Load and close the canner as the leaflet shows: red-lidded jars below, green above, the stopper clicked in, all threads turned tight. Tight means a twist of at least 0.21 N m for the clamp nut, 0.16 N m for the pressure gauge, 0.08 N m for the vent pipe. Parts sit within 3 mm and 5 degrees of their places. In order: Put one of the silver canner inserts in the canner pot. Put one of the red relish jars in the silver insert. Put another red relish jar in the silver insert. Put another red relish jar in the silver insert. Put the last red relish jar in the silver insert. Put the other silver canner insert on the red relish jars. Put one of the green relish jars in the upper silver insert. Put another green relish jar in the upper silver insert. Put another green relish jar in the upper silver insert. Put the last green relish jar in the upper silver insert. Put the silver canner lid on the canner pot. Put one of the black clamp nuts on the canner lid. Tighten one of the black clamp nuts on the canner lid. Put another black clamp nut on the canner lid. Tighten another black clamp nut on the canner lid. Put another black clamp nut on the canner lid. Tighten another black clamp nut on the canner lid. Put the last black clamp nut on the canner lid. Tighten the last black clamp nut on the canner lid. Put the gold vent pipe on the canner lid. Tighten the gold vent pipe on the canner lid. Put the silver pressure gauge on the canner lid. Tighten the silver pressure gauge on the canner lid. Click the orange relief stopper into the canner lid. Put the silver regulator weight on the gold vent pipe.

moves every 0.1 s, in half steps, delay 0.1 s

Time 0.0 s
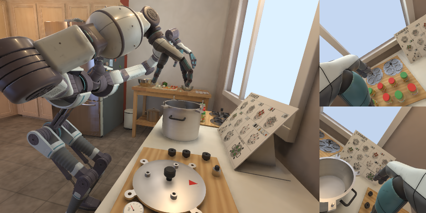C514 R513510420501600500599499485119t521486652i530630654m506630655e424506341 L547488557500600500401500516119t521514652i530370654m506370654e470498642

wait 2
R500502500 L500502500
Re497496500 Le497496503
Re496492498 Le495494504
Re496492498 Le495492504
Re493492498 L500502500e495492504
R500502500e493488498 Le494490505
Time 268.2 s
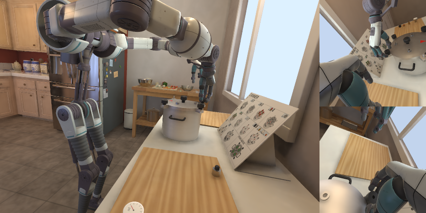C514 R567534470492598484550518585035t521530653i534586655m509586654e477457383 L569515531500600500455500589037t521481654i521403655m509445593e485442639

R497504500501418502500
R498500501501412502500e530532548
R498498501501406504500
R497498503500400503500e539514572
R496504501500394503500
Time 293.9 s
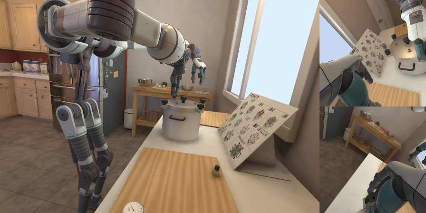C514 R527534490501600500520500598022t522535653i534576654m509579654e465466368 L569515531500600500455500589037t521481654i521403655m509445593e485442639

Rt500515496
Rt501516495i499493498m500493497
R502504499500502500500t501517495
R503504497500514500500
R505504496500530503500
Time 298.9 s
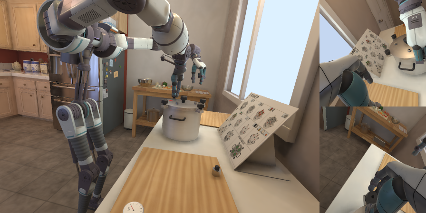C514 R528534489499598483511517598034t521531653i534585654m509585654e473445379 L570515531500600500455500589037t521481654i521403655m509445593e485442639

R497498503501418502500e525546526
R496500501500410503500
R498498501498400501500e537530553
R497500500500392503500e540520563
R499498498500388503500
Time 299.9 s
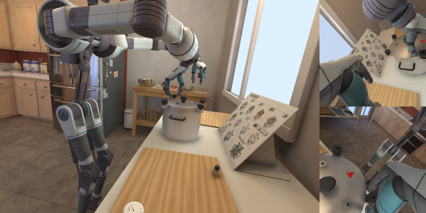C514 R527534490517598506405518473034t521531653i534585654m509585654e489454404 L570515531500600500455500589037t521481654i521403655m509445593e485442639

R502500499496434501500
R502500499497462500500
hold
hold
R500498500
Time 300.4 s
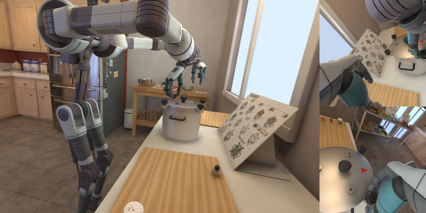C514 R527534490514598510419518444034t521531653i534585654m509585654e490454407 L570515531500600500455500589037t521481654i521403655m509445593e485442639

Rt500501500
R500500500500502500500t500504500i499497500m500497500
R500500500500506500500t500505500i499496500m500496500
R500500500500510500500t500505500i500496500e501494502
R500500500500512500500t500504500i500496500m500496500
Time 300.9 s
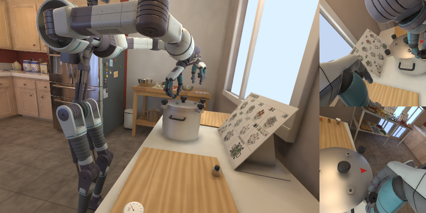C514 R527534490515598509416518448027t521534653i533582654m509583654e490453407 L569515531500600500455500589037t521481654i521403655m509445593e485442639

R498500501500518500500t500499500i500496500m500501500
R498500501500524500500i500496500
R498500501500538500500i500496500
R501500502500554500500t501506499i500499500m500497500e494508484
R500500503500576500500t501510498i499498499m500495499
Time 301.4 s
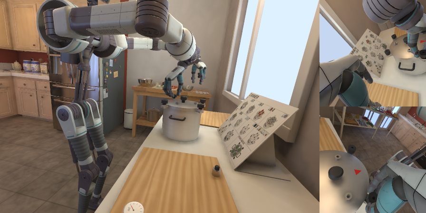C514 R527534490517598504404518476026t521534653i534578655m509584654e489455405 L569515531500600500455500589037t521481654i521403655m509445593e485442639

R501500504500598500500t501510498e481510459
R501502504500612500500t501509498i499496499m500494498
R501500504502614499500t500510497i499494498m500493497e469500438
R501502504502612499500t500511497i499493498m500492497
R504502505502610499500t500514496m500491497e462486436
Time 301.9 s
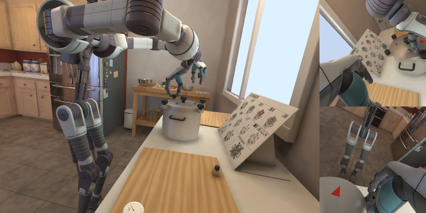C514 R527534490512598486429518568023t522537653i534578654m509583654e482455391 L569515531500600500455500589037t521481654i521403655m509445593e485442639

R505500503502604499500t500516496i498493498
R507500502503596497500e463468450
R506502500502588496500
R507502499500580497500
R507502499500572497500e480452483
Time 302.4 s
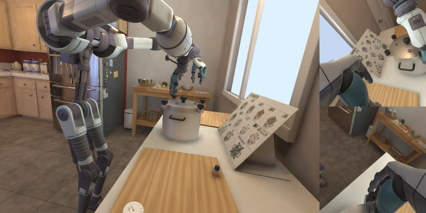C514 R527534490498598482508518598023t523537653i534578654m509582654e474446380 L569514531500600500455500589037t521481654i521403655m509445593e485442639

R509502498500568497500
R507502496500568497500e487444500
R507502496500566497500e491458502
R507502496497564497500t498516495i499493498e496478501
R508504494497566497500
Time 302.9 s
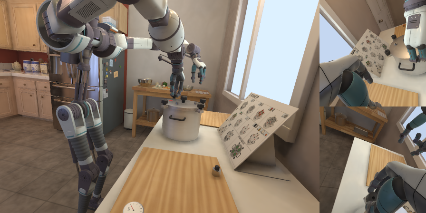C514 R527534490488598487564518574023t523536653i534578654m509582654e472435380 L569515531500600500455500589037t521481654i521403655m509445593e485442639

R508502494497570497500
R506502492497572497500
R506504492496576498500e515494521
R506504492496584498500e523494533
R505502491496592498500e528496542
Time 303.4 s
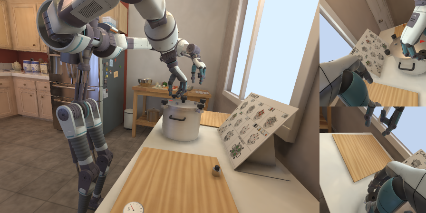C514 R527534491482598499597518514023t523536653i534577654m509582654e474434384 L569515531500600500455500589037t521481654i521403655m509445593e485442639

R504502489494600500500e534500553
R504502489494608500500e540502563
R503502487494614500500e542506569
R501502489494614500500t497518495i499495498m499493498e539512569
R499500490493594501500e531514555
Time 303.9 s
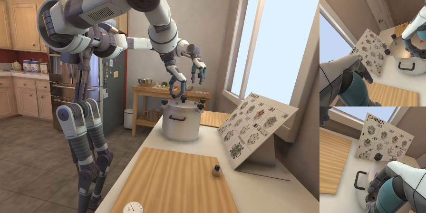C514 R528534491490598516563519425023t522535653i534576654m509581654e484436399 L569515532500600500455500589037t521481654i521403655m509445593e485442639

R498500491494564502500e519512539
R498502491496536501500e511506522
hold
hold
R499500493
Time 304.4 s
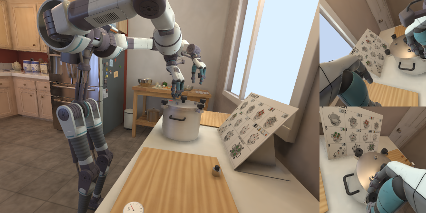C514 R528534490494598517536518408023t520535653i534576653m509581654e487437405 L569515531500600500455500589037t521481654i521403655m509445593e485442639

Rt500517496i499497500m500494498
R496500495498496501500t500508498i500499500m500497499
R492500496498492501500t500499500i500500499m500501500
R492502496498490501500i500500499
R495502497498486501500t499499500i500501500m500501500
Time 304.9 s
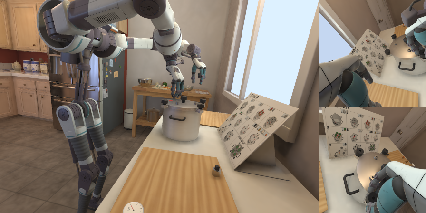C514 R527534490493598516539517410026t521533653i534578653m509582654e487437404 L570515531500600500455500589037t521481654i521403655m509445593e485442639

R496500498500480500500t499500500
R497500500500474500500t499499500i500502500m500502500
R498500501498462501500t499497500i499503500m500503500
R500502500500446503500t500496500i499503500m500502500e485488473
R503502500501422502500t500498500
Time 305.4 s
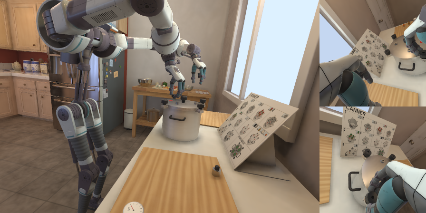C514 R527534490488599512565517426032t520530653i534582654m509585654e484435400 L569515531500600500455500589037t521481654i521403655m509445593e485442639

R501500502503400500500e465488440
R501498502503392500500i500501500
R500498500503396500500e460496437
R500502500504402502500t501500500i500501500m500501500
R501500502506410500500i500502500e469484460
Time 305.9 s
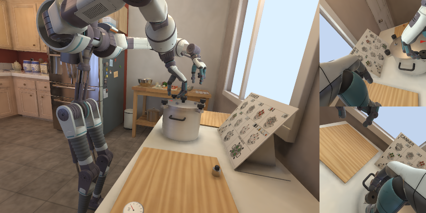C514 R527534490482598497598518509034t520530653i534583654m509585654e476434386 L569514531500600500455500589037t521481654i521403655m509445593e485442639

R501500502506416500500
R501498502503422500500e482492479
R500500500503430500500
R500498500504434502500i500501501
R500500500504434502500e498520488
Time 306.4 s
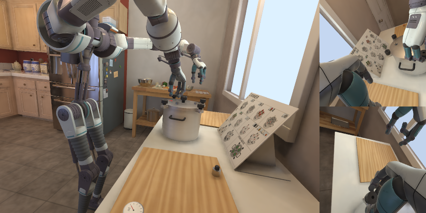C514 R527534490488598486568518571035t521530653i534585654m509586654e472432381 L569515531500600500455500589037t521481654i521403655m509445593e485442639

R501500502503434500500
R500500503501434502500t501501500e503578482
R498500501501434502500e504596483
R499502498501430502500
R497500500501424502500
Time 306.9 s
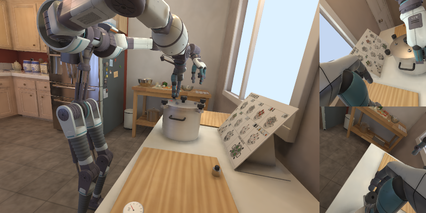C514 R527534490499598483513518598035t522530653i534586655m509586654e473449378 L569515531500600500455500589037t521481654i521403655m509445593e485442639

R497500503500418503500e524542529
R497502503500410503500
R498500501500402503500e537530550
R497502500500394503500e540520560
R497500500498388501500e541510567
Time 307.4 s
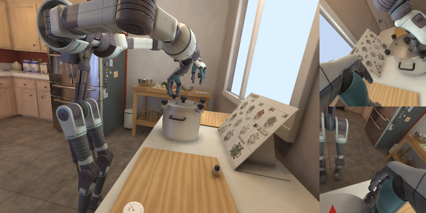C514 R527534490513598488433517572034t522530653i534586655m509586654e481458389 L569515531500600500455500589037t521481654i521403655m509445593e485442639

R499498498498388501500e538500570
R496500498497388503500e535492567
R496500498496388501500e531472565
R499500498497388500500e526468556
R502496499497402500500
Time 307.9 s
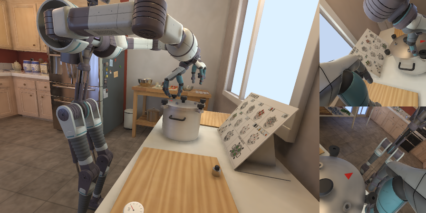C514 R527534490517598506404518477034t522530653i534586655m509586654e489455404 L570515531500600500455500589037t521481654i521403655m509445593e485442639

R499502498496428501500e512486529
R499500498497458500500
R500498500497482500500
R500502500
hold
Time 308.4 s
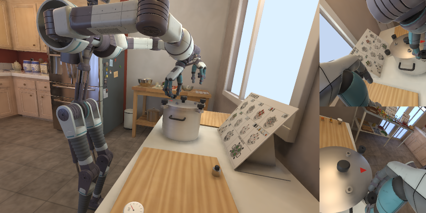C514 R526534490514599510419517444034t522530653i534586655m509586654e490453408 L569515531500600500455500589037t521481654i521403655m509445593e485442639

hold
R500500500500504500500t500504500i500496500m500497500
R499500498500508500500t500506500i500494500m500496500
R500500500500512500500i500494500m500496500
R500500500500514500500t500500499i500494500m500496501
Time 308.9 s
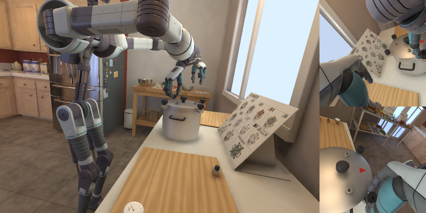C514 R527534490515599509416517448027t521533654i534581655m509582654e490453408 L569515531500600500455500589037t521481654i521403655m509445593e485442639

R500500500500520500500i500494499m500496500
R500500500500528500500i500499500m500495500
R500500500500542500500t501508499i499497499m500498499e495502488
R501500502500560500500t501515497i499494498m500496497
R503500503499584498500t502520495i499491497m500494496e485508466
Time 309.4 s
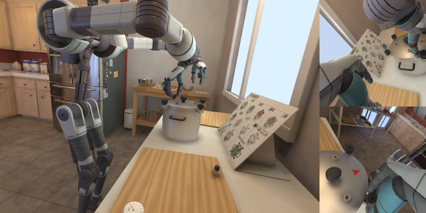C514 R527534490517599503403517480024t521534653i534578655m509580655e489455405 L569515531500600500455500589037t521481654i521403655m509445593e485442639

R503500503500604497500m500493497
R501500502502612499500t502517496i498490497e471506441
R503500500503614500500t502516496
R504500502502612499500e462490433
R504502502502610499500
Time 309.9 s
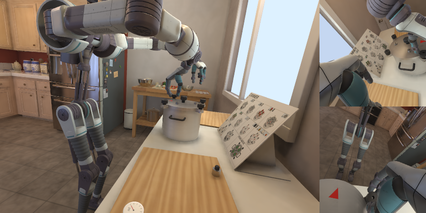C514 R527534490512598486433518572022t521536653i534579655m509580654e482455391 L569515531500600500455500589037t521481654i521403655m509445593e485442639

R504502499502602499500e462472443
R504502499502594499500
R504502499500586497500
R504502499500578497500e474452475
R503502497500572497500
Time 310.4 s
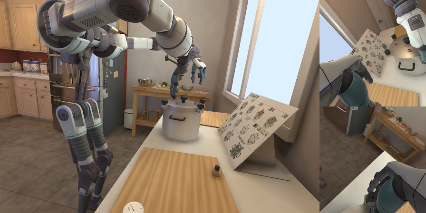C514 R527534490497598482512518598022t521536653i534578655m509579654e474445380 L569515531500600500455500589037t521481654i521403655m509445593e485442639

R505502496500568497500
R505502496500566497500e490448501
R503502497499566498500e493464501
R503502497499566498500
R503502495499568498500
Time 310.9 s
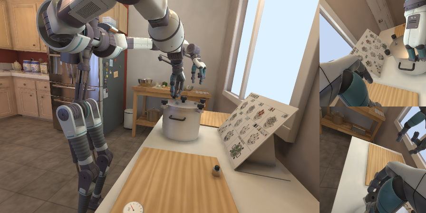C514 R527534490487598488567518572022t521536653i534578655m509579654e471435380 L569515531500600500455500589037t521481654i521403655m509445593e485442639

R502502496497570497500
R502502496496572498500
R502502496497578500500
R502504496497586500500e527500535
R499502496497594500500
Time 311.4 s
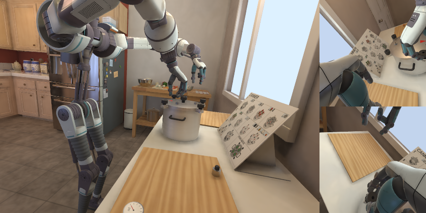C514 R527534490483598500598517509022t521536653i534578655m509579654e475434385 L569515531500600500455500589037t521481654i521403655m509445593e485442639

R499502496496604501500e539498559
R497502497496610501500
R496502495494614500500e542506575
R495502497494610500500
R496502498496584501500t503517495e528512552
